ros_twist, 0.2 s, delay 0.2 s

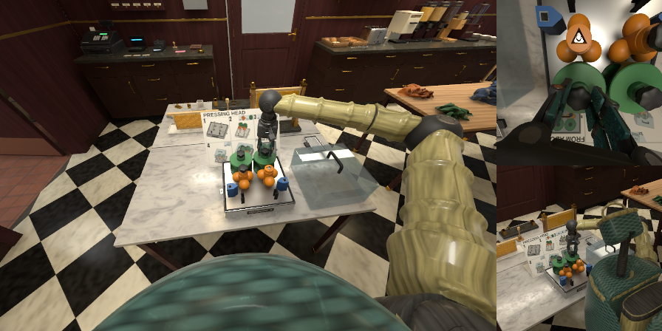R 701 -143 189, 0 0 -100, 25 97 0, 35. Base. Camera 130 -8 703, 68 -7 -73, -10 -100 0

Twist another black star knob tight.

twist: {linear: {x: -0.004, y: 0.003, z: 0.000}, angular: {x: 0.00, y: 0.00, z: -1.95}}
gripper: {position: 0.000}
cmd_vel: {linear: {x: 0.000, y: 0.000}, angular: {z: 0.00}}
